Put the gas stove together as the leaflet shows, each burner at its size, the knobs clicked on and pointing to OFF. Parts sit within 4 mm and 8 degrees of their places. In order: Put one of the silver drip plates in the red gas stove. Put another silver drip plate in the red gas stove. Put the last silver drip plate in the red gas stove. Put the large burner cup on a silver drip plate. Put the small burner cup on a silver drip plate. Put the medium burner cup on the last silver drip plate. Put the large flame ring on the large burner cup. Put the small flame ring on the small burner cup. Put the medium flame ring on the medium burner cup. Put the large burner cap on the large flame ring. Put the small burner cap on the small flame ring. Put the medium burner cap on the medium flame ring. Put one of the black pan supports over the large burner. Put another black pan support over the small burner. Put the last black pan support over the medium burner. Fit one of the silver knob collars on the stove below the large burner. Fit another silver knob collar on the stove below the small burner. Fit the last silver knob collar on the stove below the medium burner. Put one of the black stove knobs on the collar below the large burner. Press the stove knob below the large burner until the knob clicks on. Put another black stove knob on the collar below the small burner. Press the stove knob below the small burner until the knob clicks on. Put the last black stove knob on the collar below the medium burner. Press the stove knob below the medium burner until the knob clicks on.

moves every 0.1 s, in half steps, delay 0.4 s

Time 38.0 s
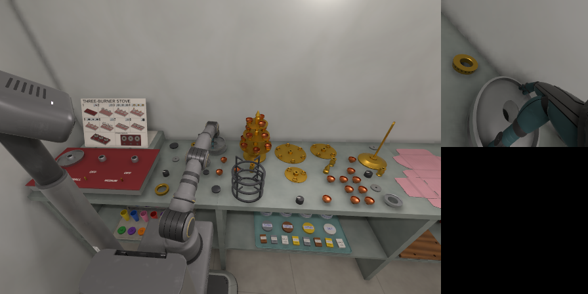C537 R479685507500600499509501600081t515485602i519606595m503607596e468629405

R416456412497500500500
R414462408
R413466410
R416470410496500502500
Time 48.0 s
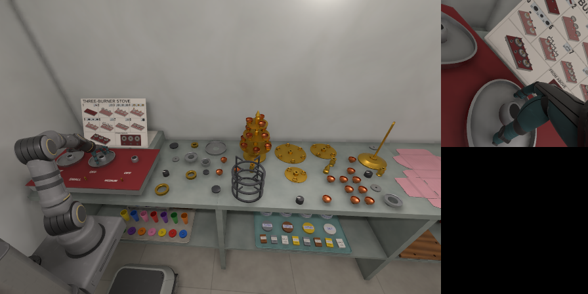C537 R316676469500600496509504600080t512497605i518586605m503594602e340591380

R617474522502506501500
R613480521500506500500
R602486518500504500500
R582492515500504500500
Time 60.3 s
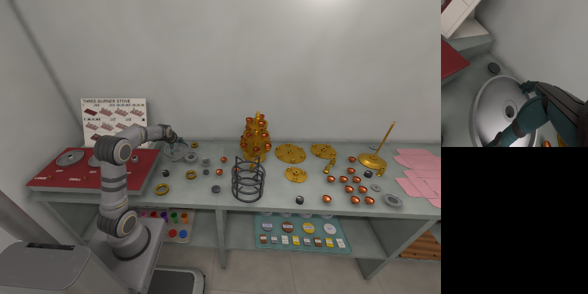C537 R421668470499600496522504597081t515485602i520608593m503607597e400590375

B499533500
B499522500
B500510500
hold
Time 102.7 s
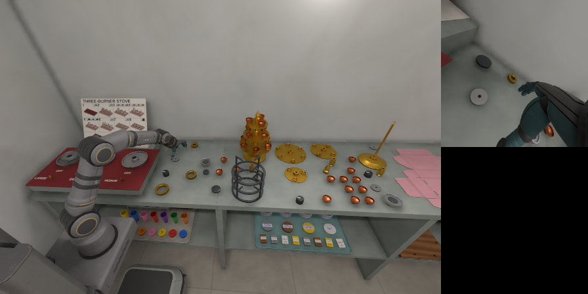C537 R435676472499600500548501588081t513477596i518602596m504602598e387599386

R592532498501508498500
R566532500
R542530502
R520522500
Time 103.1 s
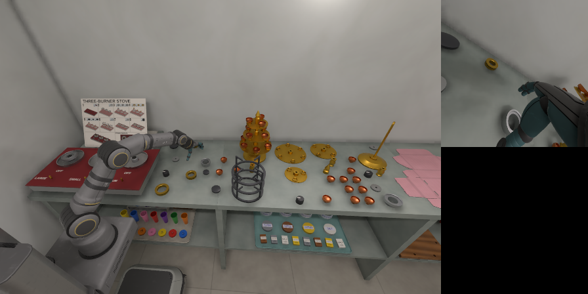C537 R455679472499600500555501583081t513477596i518602596m504602598e395607390

R507512500
hold
hold
R500500500
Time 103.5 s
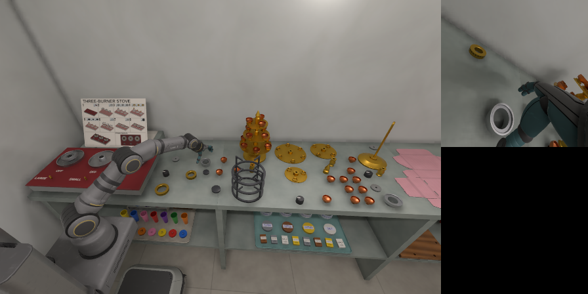C537 R466685472500600500558500582081t513477596i518602596m504602598e403617392

R500500500
hold
hold
hold
R497500500
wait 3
Rt500501501i500498502m500497502
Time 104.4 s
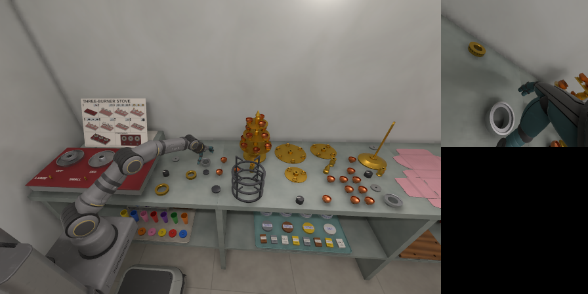C537 R467686472500600500558500582081t513477596i518602596m504602598e403618392

Rt500505503i500492505m500491505
Rt500510506i500488507m500488507
Rt500510506i500487507m500488506
Ri500489505m500489503
Rt500506502i500491502m500495501
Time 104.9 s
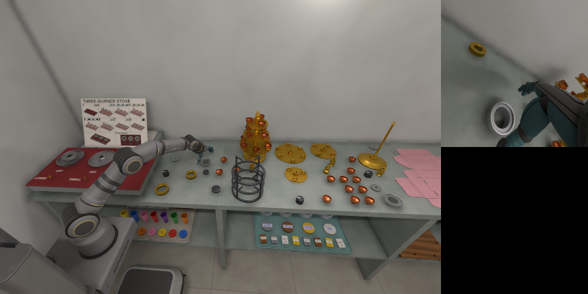C537 R466686472500600500558500582081t513478597i518600598m504599600e403618392

Rt500507502i500497501m500495500
Ri500497500m500496500
Rt500502501
hold
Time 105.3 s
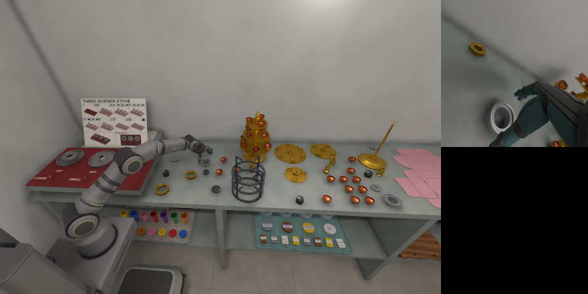C537 R466686472500600500558500582081t513487602i518587605m504587605e403618392

Rt500503500
R499508502t500506501i500498500m500499500
R499518502t500503500i500501500m499500500
R500528500497500500500t500501500i500501500
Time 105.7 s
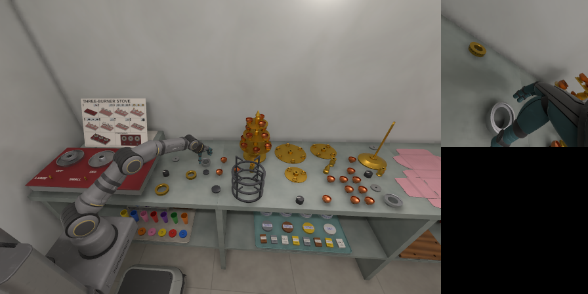C537 R466686472500600500558500582077t513493604i518582605m504582605e403618392

R500532500i500501500
R500526500
R500518500
R500510500
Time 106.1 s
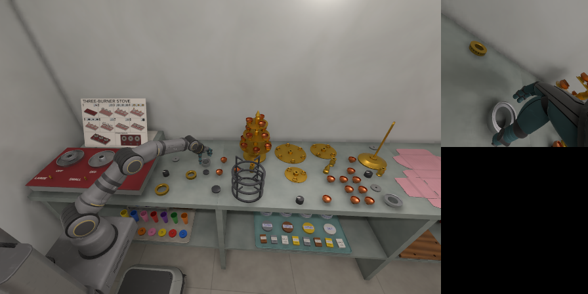C537 R466688472500600500558500582072t513497605i518582605m504582605e403618393

hold
hold
hold
Rt500503500i500497500m500497500
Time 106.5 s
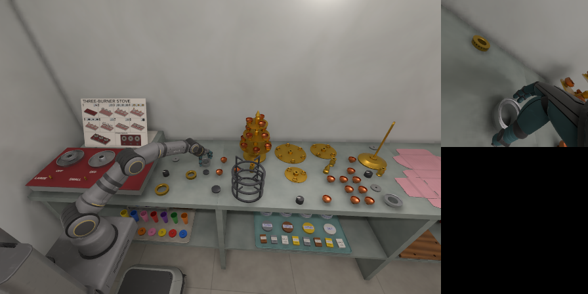C537 R466693472500600499558501582073t513496605i518582605m503582605e404620394

Rt500505500i500495500m500495500
Ri500495500m500495500
Rt500504500i500495500m500495500
Rt500504500i500495500m500495500
Rt500504500i500495500m500495500
Rt500504500i500495500m500495500
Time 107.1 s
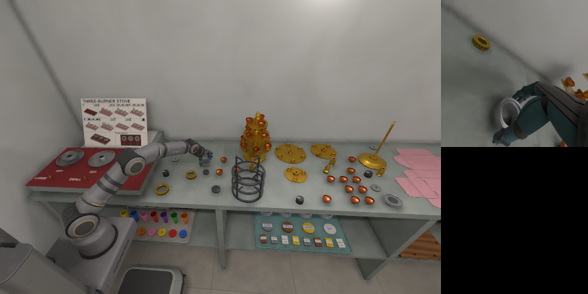C537 R466693472500600499558501582066t513500605i518579605m503579605e404621394

Rt500504500i500495500m500495500
Rt500504500i500495500m500495500
Rt500502500i500499500m501500500
Rt500507500i500497500m500499500
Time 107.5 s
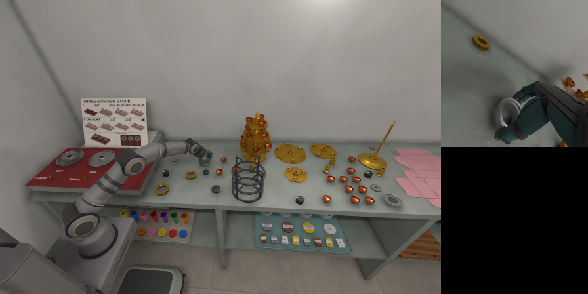C537 R466693472500600499558501582057t513504605i518573605m503573605e404621394

Rt500513500i500493500m500497500
R498498499t500515499i500492499
R498488499t500515499i500490499m500494499
R498472499
R494448501t501514499
R487428500500498500500
R472416501500494500500
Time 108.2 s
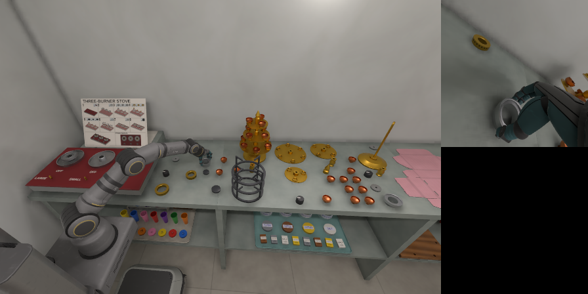C537 R466693472500600499558501582052t513506605i518571605m503571605e404620394

R457414500500492500500
R440420499500488500500
R426430498500486500500
R410440499500482500500e461442462
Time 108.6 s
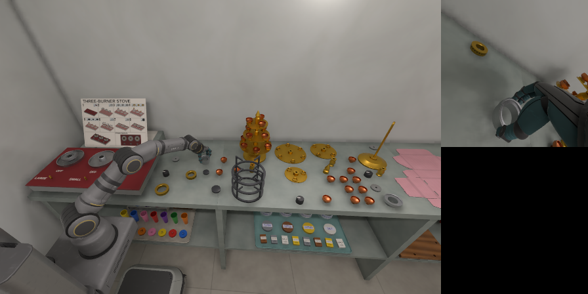C537 R465685472500600499557501582051t513507605i518570605m503571605e402617393

R397448499500480500500
R386458498500476500500
R377468499499476502500
R372476500499474502500
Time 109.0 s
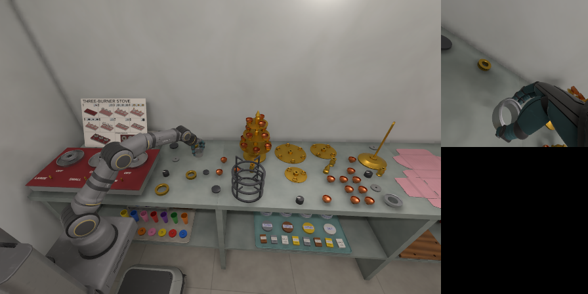C537 R456671471500600499552500585051t513507605i518570605m503571605e396607388

R372482500499476502500
R371488497499476502500
R370492498499474502500
R370494498500474500500
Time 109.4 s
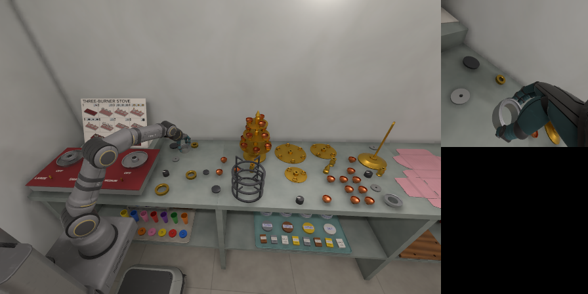C537 R436663471501600500540500592051t513507605i518570605m503571605e388597381

R372494500500474500500
R370494498499476502500
R373494498499476502500
R372494500499474502500
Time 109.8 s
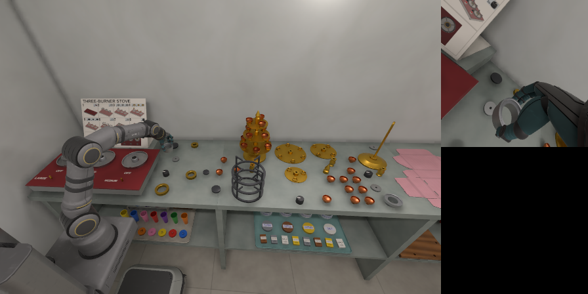C537 R413661471500600499525500597051t513507605i518570605m503571605e379591376

R373494498500474500500
R370494498500474500500
R370496498500476500500
R372496500499476502500
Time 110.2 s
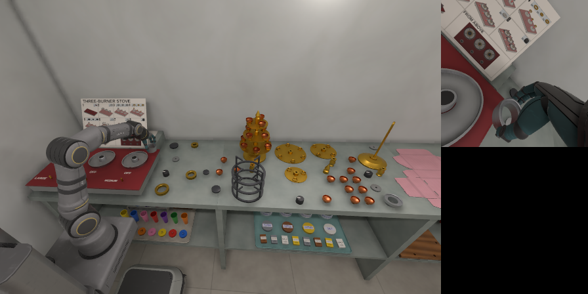C537 R389660470501600499510500600051t513507605i518570605m503571605e372589372

R372498500500476503500
R372498500500476503500
R370500498500476500500
R373504498500480500500
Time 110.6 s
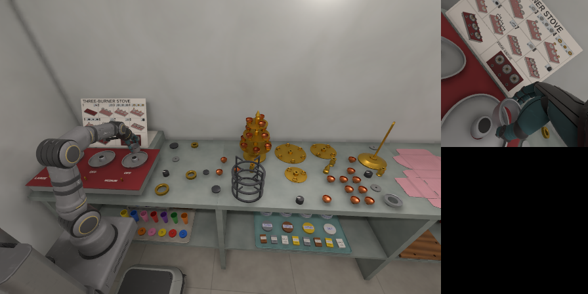C537 R366659470501600500494500600051t513507605i518570605m503571605e367587370

R374508499500482500500
R387514499
R404520500500492500500
R436526498
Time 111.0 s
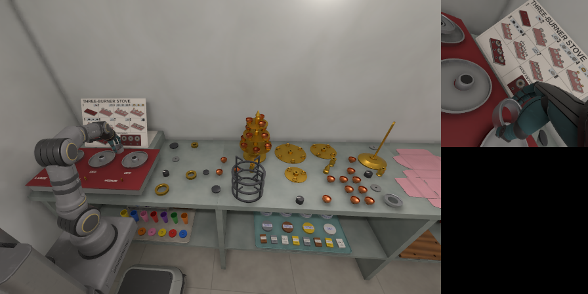C537 R342659470501600500479501598051t513507605i518570605m503571605e365588372

R462528501
R483522499
R496512499
R500504500
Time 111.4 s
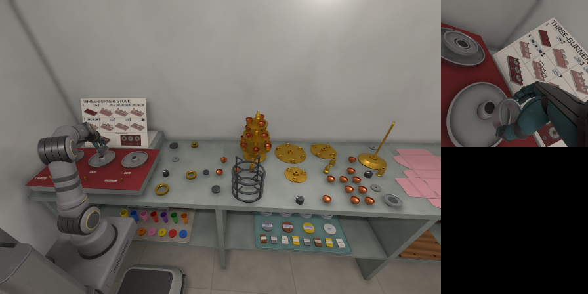C537 R321661469501600499471501596051t513507605i518570605m503571605e361590377

hold
hold
hold
R503500500
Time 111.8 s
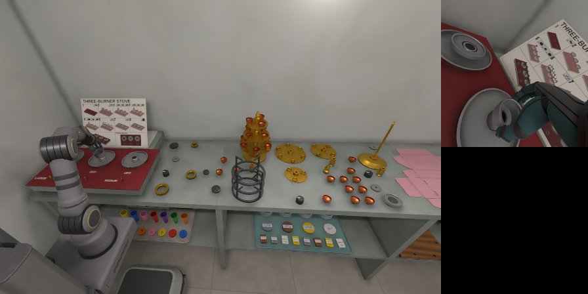C537 R316665469501600500470501595051t513507605i518570605m503571605e359591380

hold
R502502501
R500504503501500498500
R500508503
R502510501
R501512498
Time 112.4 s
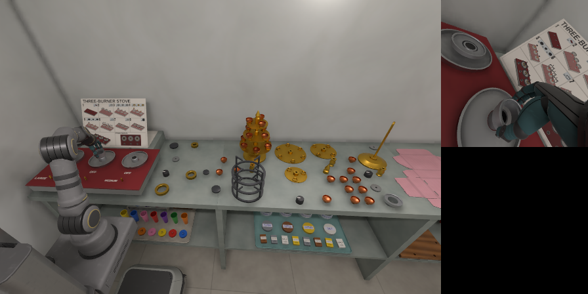C537 R316666469501600500470501595051t513507605i518570605m503571605e359591380

R501512498
R502512501
R502512501
R502512501
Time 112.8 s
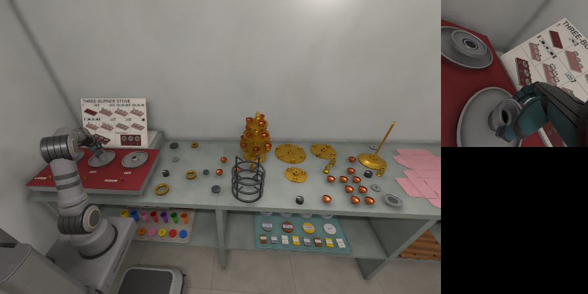C537 R316667469502600500470500595051t513507605i518570605m503571605e359591380

R501512498
R503512500
R503512500i498491500m501494499
R502510501
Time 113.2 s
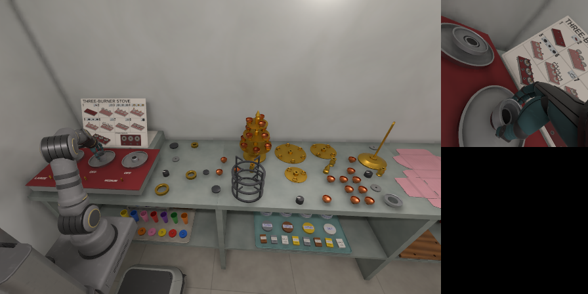C537 R316670469502600500470500595051t513507605i518570605m503571605e359591381

R500508500
hold
R502502501
hold
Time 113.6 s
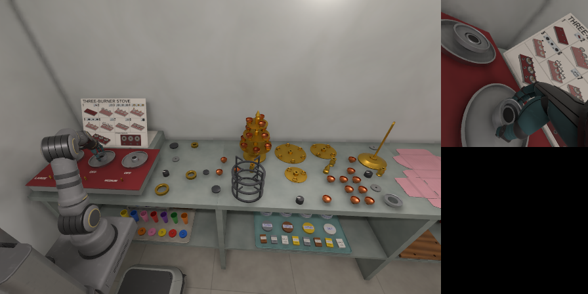C537 R316672469502600500470501595051t513507605i518570605m503571605e358592382

hold
hold
hold
hold
R503500500
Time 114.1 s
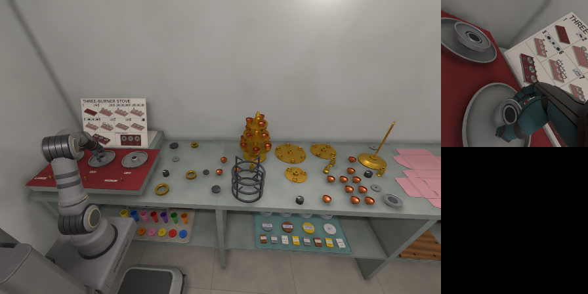C537 R316673469502600500470500595051t513506605i517570606m503571605e358592382

hold
R504502501
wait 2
R503502500t499507500i500495500m500497500
Rt499500500i500500501m500500501
Rt500499500i500501500m500501500
Rt500498500i500502500m500502500
R502498501t500498500i500502499m500502499
R502494501t500497500i500503500m500503500
R502484501t499493500i500507500m500508500
